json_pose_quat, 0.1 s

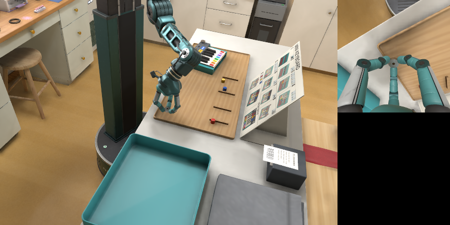R 378 -184 834, 1 0 -100, 54 84 1, 20, tips 0 -19 152, 16 9 151, -15 9 151. Base. Camera 932 -874 1575, -47 59 -65, 74 66 7
{"arm": {"position": [0.378, -0.184, 0.834], "rotation": [0.002, 0.279, 0.960, 0.002], "gripper": 0.020, "thumb": [0.000, -0.019, 0.152], "index": [0.016, 0.009, 0.151], "middle": [-0.015, 0.009, 0.151]}, "base": [0.000, 0.000, 0.000]}

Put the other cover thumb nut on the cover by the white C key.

{"arm": {"position": [0.380, -0.161, 0.870], "rotation": [0.002, 0.211, 0.977, 0.003], "gripper": 0.005, "thumb": [0.000, -0.006, 0.146], "index": [-0.001, -0.001, 0.142], "middle": [0.001, -0.001, 0.142]}}
